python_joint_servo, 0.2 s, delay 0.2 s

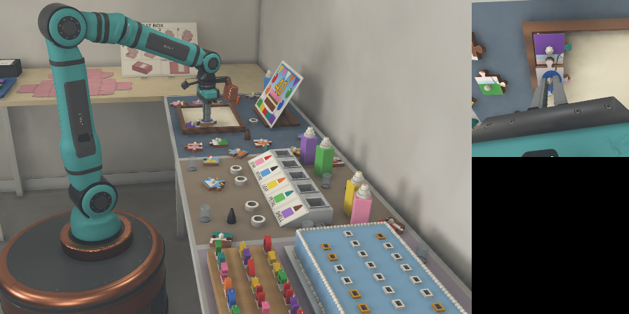R joints -2 -8 121 0 67 14, 546 17 56, 0 0 -100, 21 98 0, 12. Base. Camera -400 -1533 710, 52 74 -41, 82 -57 2
arm.servo_j([-0.034, -0.140, 2.115, 0.001, 1.167, 0.250])
arm.gripper.move(0.012)
base.move(0.000, 0.000, 0.000)

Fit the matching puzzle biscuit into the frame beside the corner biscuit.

arm.servo_j([-0.036, -0.138, 2.116, 0.001, 1.165, 0.258])
arm.gripper.move(0.010)
